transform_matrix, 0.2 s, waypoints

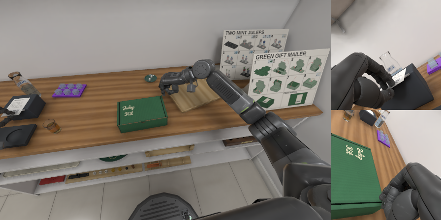R 556 -114 931, 13 22 -97, 49 84 25, 0, tips 21 44 80, 17 48 124, 6 43 74, -10 40 66, -22 39 60. L 611 608 880, 79 -3 -61, -61 3 -79, 1, tips 15 -38 124, 24 -53 125, 6 -55 125, -10 -40 61, -21 -40 55. Base. Head -12 48. Camera 87 -15 1384, 63 -14 -77, -21 -98 1
right matrix: -0.863 0.487 0.132 0.556 0.505 0.836 0.216 -0.114 -0.005 0.253 -0.967 0.931; gripper: 0.000; thumb: 0.021 0.044 0.080; index: 0.017 0.048 0.124; middle: 0.006 0.043 0.074; ring: -0.010 0.040 0.066; little: -0.022 0.039 0.060
left matrix: -0.044 -0.614 0.788 0.611 -0.999 0.028 -0.035 0.608 -0.001 -0.789 -0.614 0.880; gripper: 0.001; thumb: 0.015 -0.038 0.124; index: 0.024 -0.053 0.125; middle: 0.006 -0.055 0.125; ring: -0.010 -0.040 0.061; little: -0.021 -0.040 0.055
base: 0.000 0.000 0.000
head: -0.207 0.839

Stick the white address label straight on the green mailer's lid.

right matrix: -0.863 0.487 0.133 0.556 0.505 0.835 0.218 -0.114 -0.005 0.255 -0.967 0.931; thumb: 0.021 0.044 0.081; middle: 0.006 0.043 0.075
left matrix: -0.045 -0.615 0.787 0.612 -0.999 0.029 -0.035 0.607 -0.002 -0.788 -0.616 0.879; gripper: 0.000; thumb: 0.016 -0.045 0.122; index: 0.023 -0.049 0.124; middle: 0.006 -0.053 0.124; ring: -0.010 -0.041 0.060; little: -0.021 -0.041 0.054
